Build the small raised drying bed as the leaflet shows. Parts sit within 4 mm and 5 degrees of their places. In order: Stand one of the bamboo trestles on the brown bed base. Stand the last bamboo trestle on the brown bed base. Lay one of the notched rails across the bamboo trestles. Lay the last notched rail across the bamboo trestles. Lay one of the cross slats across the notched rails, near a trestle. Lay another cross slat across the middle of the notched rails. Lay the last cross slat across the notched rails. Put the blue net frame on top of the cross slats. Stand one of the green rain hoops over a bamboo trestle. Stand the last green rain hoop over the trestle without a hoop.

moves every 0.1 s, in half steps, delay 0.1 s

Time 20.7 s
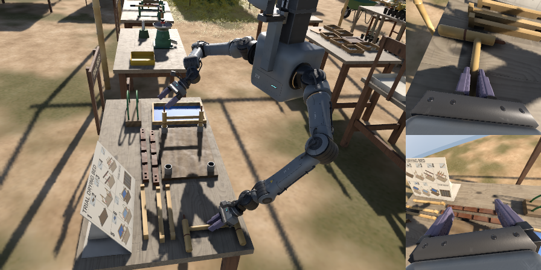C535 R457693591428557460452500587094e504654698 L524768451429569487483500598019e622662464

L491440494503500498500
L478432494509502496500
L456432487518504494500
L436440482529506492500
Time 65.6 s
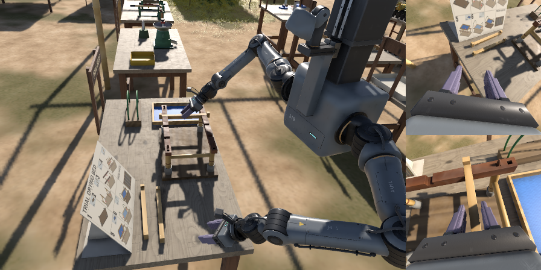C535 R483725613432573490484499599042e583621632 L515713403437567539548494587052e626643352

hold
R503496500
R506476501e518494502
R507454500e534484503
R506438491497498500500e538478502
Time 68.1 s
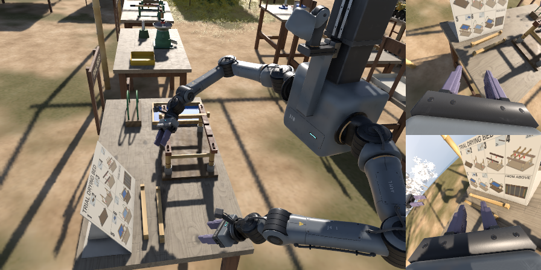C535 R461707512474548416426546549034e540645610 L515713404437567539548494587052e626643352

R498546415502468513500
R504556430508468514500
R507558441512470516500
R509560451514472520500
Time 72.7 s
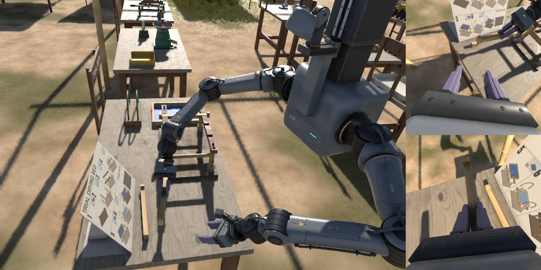C535 R472736465497570429400496500019e518656566 L515713404437567539548494587052e626643352

R533398494492526506500
R532400497492524506500
R530404498493522505500
R525420497495518503500
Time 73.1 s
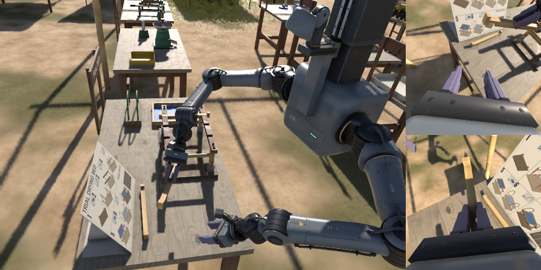C535 R480711465478565428403491522019e522648583 L515713404437567539548494587052e626643352

R518442497497514502500
R509470499498508501500
R502490499
hold
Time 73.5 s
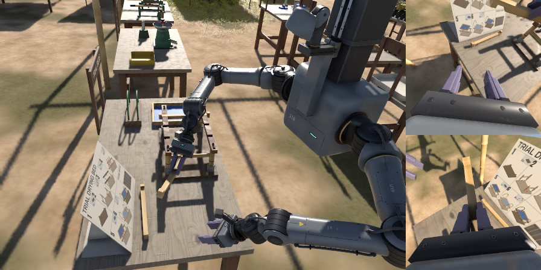C535 R482703464472564429405490529019e523646586 L515713403437567539548494587052e626643352

hold
hold
B500501495
B500502485
B501503473
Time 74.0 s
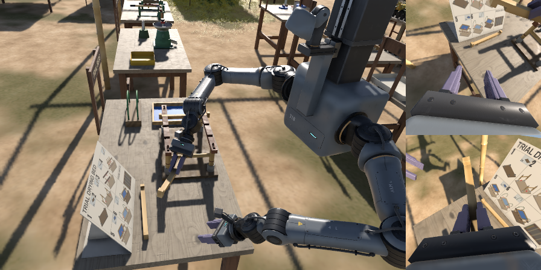C535 R482703465471564429405491530019e523646586 L514713404438567540549494587052e626643352

B501504463
B501506453
B501507444
B502508437
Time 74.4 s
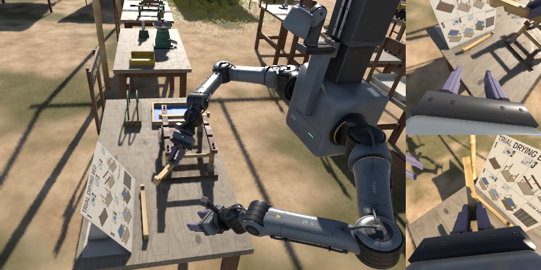C535 R480703485461564434410491543019e539646599 L502713420444567549562494579052e604643351

B502509431
B502510427
B502510424
B502510423
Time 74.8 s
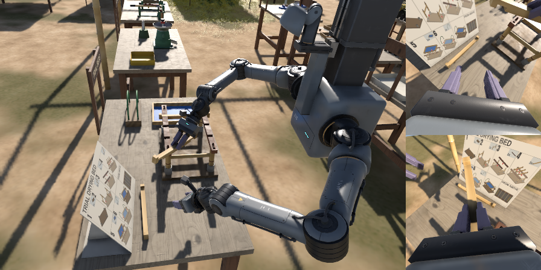C535 R481703510449564442420490560019e557646609 L490713442455567559576494565052e581643354

B502509424
B502509427
B502509431
B501508437
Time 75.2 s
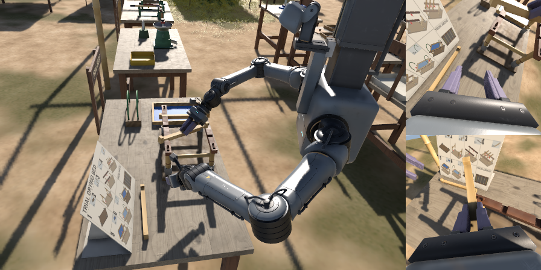C535 R489703540437564456436490577019e586646618 L482713472470567567589494546052e550643365

B501507445
B501506453
B501505462
B501503473
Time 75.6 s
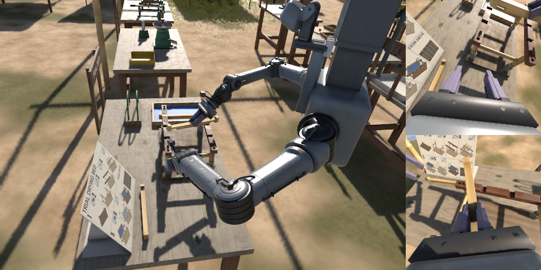C535 R499703559431564467450490586019e609646621 L481713493481567571595494531052e529643378

B501502484
hold
hold
hold
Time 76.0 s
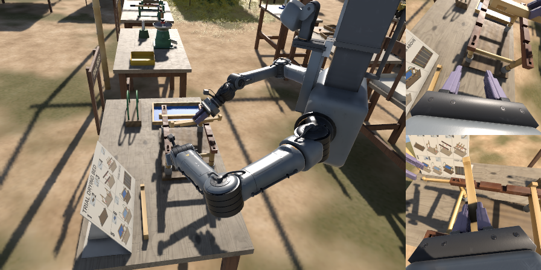C535 R501703564430564469453491588019e616646621 L481713498484567572596494527052e522643383

hold
hold
hold
R490506514502506499500
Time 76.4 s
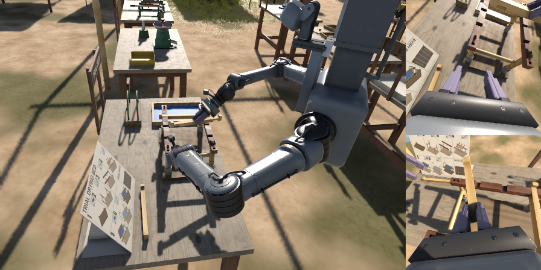C535 R501703564430564469453490588019e616646621 L481713498484567572596494527052e523643383

R480512534505514497500
R469520549509522496500
R461524560511528495500
R461526565511530495500
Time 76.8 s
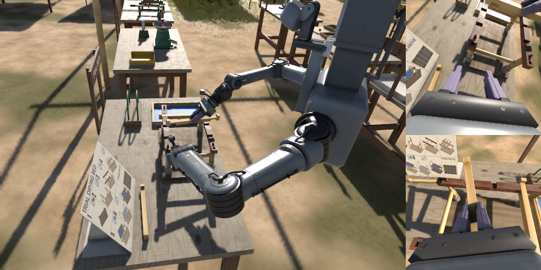C535 R496706572428567481464487592019e613647620 L481713498484567572596494527052e523643383

R462526564511530495500
R471534553509524496500
R480538534508516497500
R490534517
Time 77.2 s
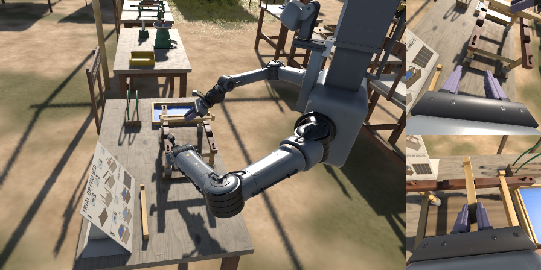C535 R489713585429570500482482597019e606648616 L481713498484567572596494527052e523643383

R498524504502502499500
R501516502
R500510500
hold
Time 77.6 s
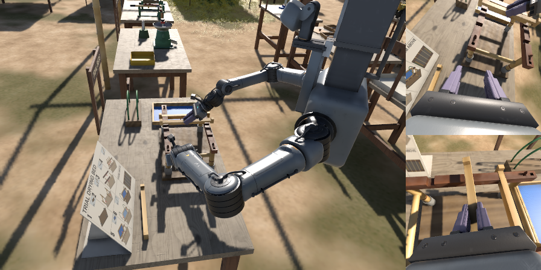C535 R488718586430571503484480597019e604651615 L481713498484567572596494527052e523643383

hold
hold
R500504500
R500508500
R500512500
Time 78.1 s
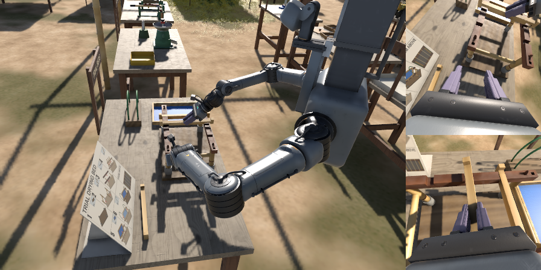C535 R488719586430571503484480597019e604651614 L481713498484567572596494527052e523643383

R500514500
R500516500
R500514500
R500508497
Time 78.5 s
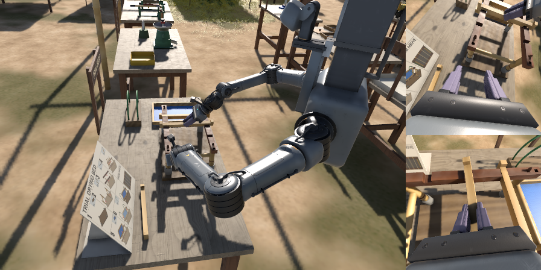C535 R488722586430571503484480597019e604652614 L481713498484567572596494527052e523643383

R501504494497500500500
R501504494487500499500
R500508500478500496500
R500512503475500496500
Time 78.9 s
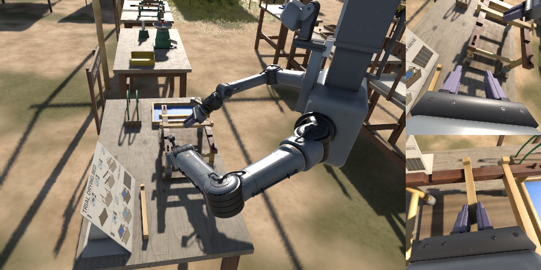C535 R488724586431572496484489598019e605654614 L481713498484567572596494527052e523643383

R500512503479500498500
R501508502489500498500
hold
hold
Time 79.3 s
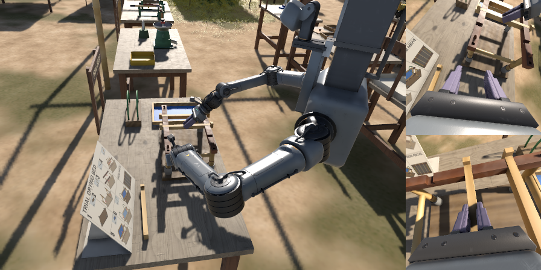C535 R488725586431572489484500599019e605655614 L481713498484567572596494527052e523643383

R500502500499500498523
hold
hold
hold
hold
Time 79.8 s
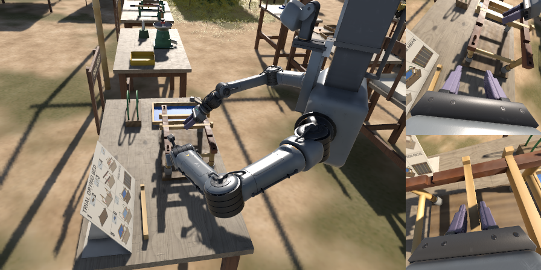C535 R488726586432572489484500599039e605655614 L481713498484567572596494527052e523643383

hold
R501488502 L491502491500500500482
R506468501 L476504473498502501500
R510450503501502502500 L459508453494502502500
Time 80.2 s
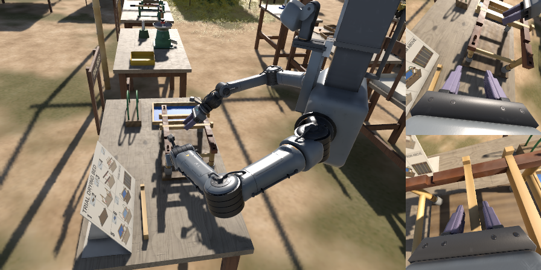C535 R488725586432572489484500599042e605654614 L480713498484567572596494527052e523643382

R514440502501504502500 L445510436492502503500
R523436505500508503500 L437516429492504503500
R535434514501516504500e539470524 L433526427494504502500
R547444521501524504500e547474525 L439542435497502502500
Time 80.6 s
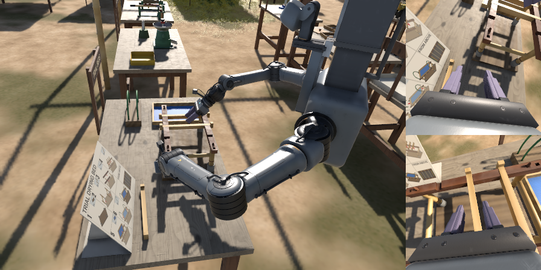C535 R493710587430571493489499599042e612648619 L467716483484571569597498524036e524642380

R551450523500528507500e550482521 L444560446500502503500
R553460529500532507500e547486518 L452576461502502503500
R551466537499532506500 L459586477508502504500
R548480549497532502500 L468594486511502505500
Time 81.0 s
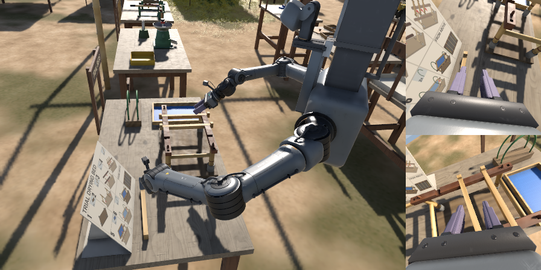C535 R503701592427568507509499600042e621645622 L456727473484570569597499523034e523645383

R541494564494530499500 L473592490511500505500
R531502564495526496500 L478580494510500503500
R523506553495520496500 L482562496507500503500
R514506534496512498500 L488540497
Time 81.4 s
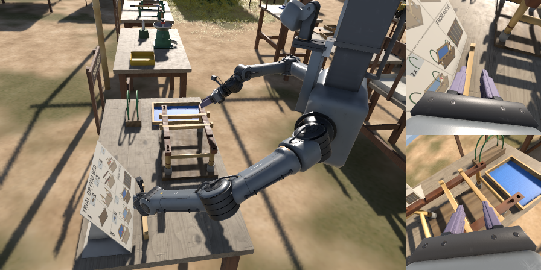C535 R512698604430568521531502595042e628643624 L450747470484564575598500521034e521658392

hold
hold
hold
hold
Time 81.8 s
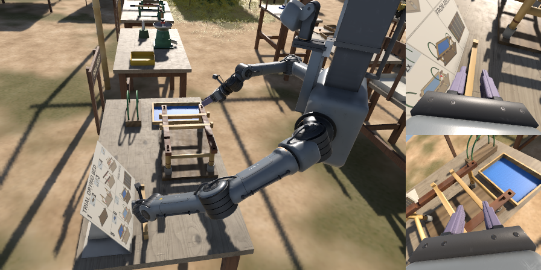C535 R514699609432569524536503593042e630643625 L449752470483563576598500522034e521662396

hold
L497518510
L494534516
L498542521
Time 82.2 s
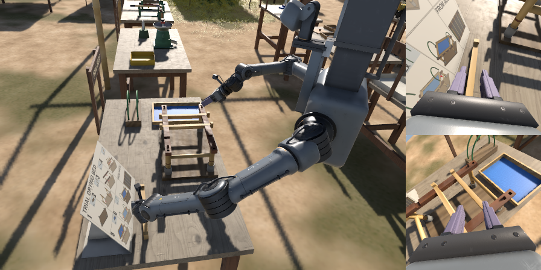C535 R514699609432569524536503593042e630643625 L448756471483563576598500522034e520664399

L497542517
R500500500 L497536510
L498532504
L498528501
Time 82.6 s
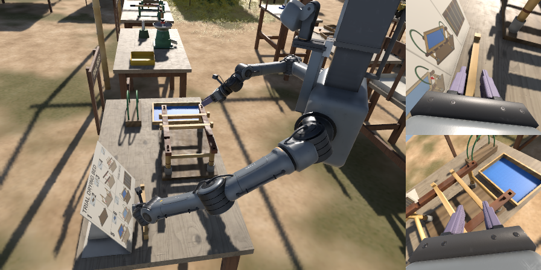C535 R514699609432569524536503593042e630643625 L447763474483563576598500522034e520669406

L501528502
L501516502
hold
hold
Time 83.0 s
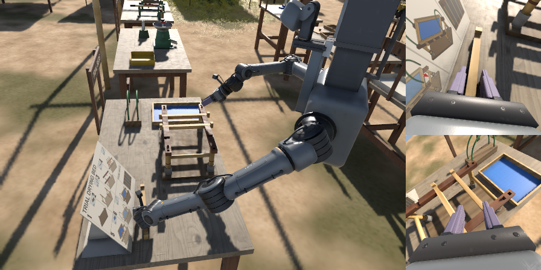C535 R514699609432569524536503593042e630643625 L448768474483563576598500522034e521673411

L499500498502500499466
hold
hold
hold
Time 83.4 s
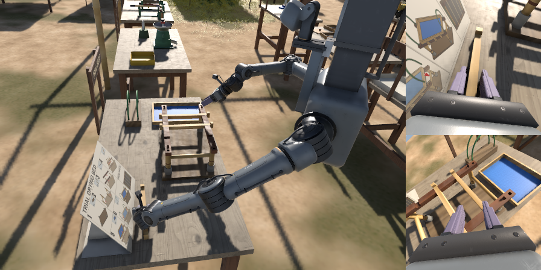C535 R514699609432569524536503593042e630643625 L447768474483562576598500522022e521674412

hold
hold
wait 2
L500482500
L502460499
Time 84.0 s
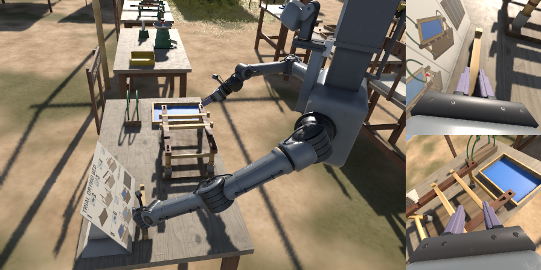C535 R514699609432569524536503593042e630643625 L447767474483563576598500522020e521673411

L499436498
L501420502
L508410511500496500500
L519406523500492497500
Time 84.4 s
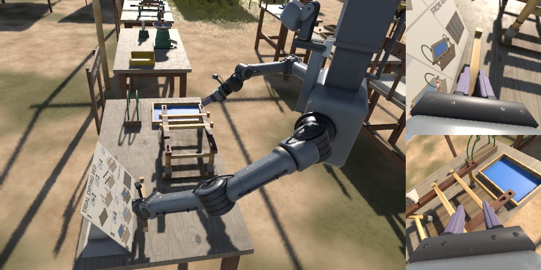C535 R514699609432569524536503593042e630643625 L448752474483563576597500522020e520664400

L531410537501488492500
L538416546501484492500
L542420551501482492500
L544422552500482490500
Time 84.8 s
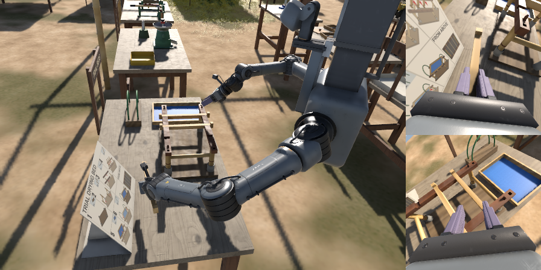C535 R514699609432569524536503593042e630643625 L455733483477564574594495533020e522654388

L544422552502482489500e501470484
L542424551503480490500
L542426551501482492500
L541428547500484490500
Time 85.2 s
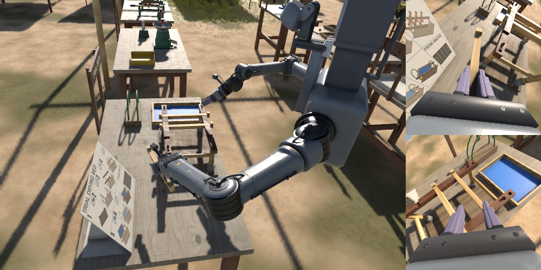C535 R514699609432569524536503593042e630643625 L466714495471565570587487548020e522647384

L532442538500486493500
L523458528499490496500
L513478515500496497500
hold
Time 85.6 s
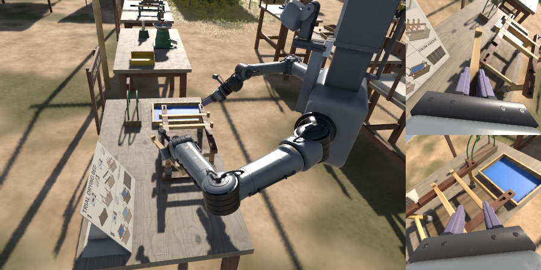C535 R514699609432569524536503593042e630643625 L471704502468566567582484555020e521644386

hold
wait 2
B500496503
B500490507
B501484512
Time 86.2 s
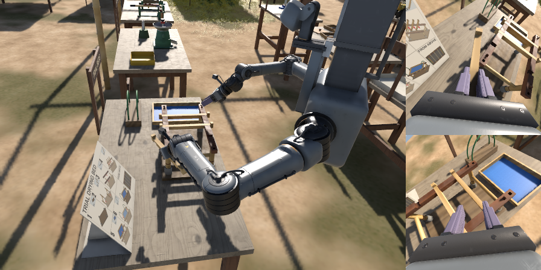C535 R513699609432569523535503593042e630643625 L471704501468566568582484555020e521644386

B502477516
B502470521
B502464525
B503459530
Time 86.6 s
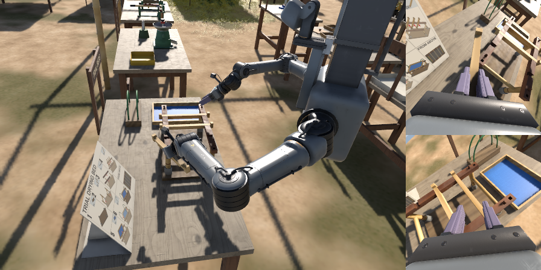C535 R511699612430569520531503595042e626643634 L474704503465566566579484559020e529644390

B503454534
B504449537
B504444540
B505439543
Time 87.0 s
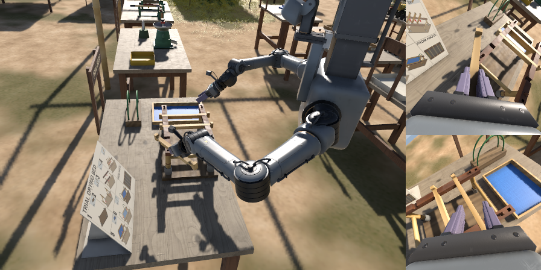C535 R505699619429569513521503598042e617643653 L479704506458566562573484567020e546644400

B505436545
B506434547
B506432549
B506431550
